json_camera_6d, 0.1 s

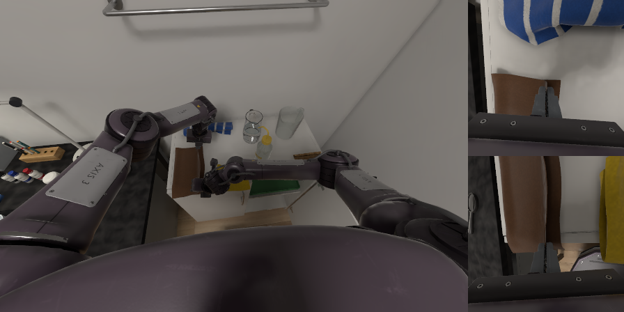R -155 142 689, -49 27 83, 87 16 47, 2. L -187 -50 811, -25 45 86, 96 2 27, 2. Base. Camera 1039, 0 -54 -84
{"right": {"position": [-0.155, 0.142, 0.689], "rotation": [0.008, -0.950, 0.311, 0.870, 0.160, 0.467], "gripper": 0.002}, "left": {"position": [-0.187, -0.050, 0.811], "rotation": [-0.101, -0.894, 0.436, 0.963, 0.023, 0.269], "gripper": 0.002}, "base": [0.000, 0.000, 0.000]}

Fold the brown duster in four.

{"right": {"position": [-0.154, 0.143, 0.690], "rotation": [0.009, -0.950, 0.312, 0.868, 0.162, 0.470], "gripper": 0.002}, "left": {"position": [-0.186, -0.049, 0.812], "rotation": [-0.100, -0.898, 0.429, 0.961, 0.024, 0.274], "gripper": 0.000}, "base": [0.000, 0.000, 0.000]}
